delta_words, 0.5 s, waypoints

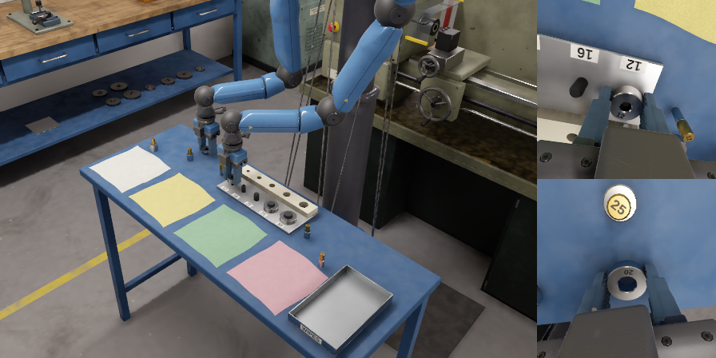R -201 1126 1704, 0 100 1, -75 0 66, 43. L -94 1100 1490, 0 100 0, -75 0 66, 35. Base. Camera 1141, 2 59 80, 100 -3 0

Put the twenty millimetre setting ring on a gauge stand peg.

R down 1 tipaway 0 close 10 L down 15 away 1 tipaway 0 close 35 B500500500
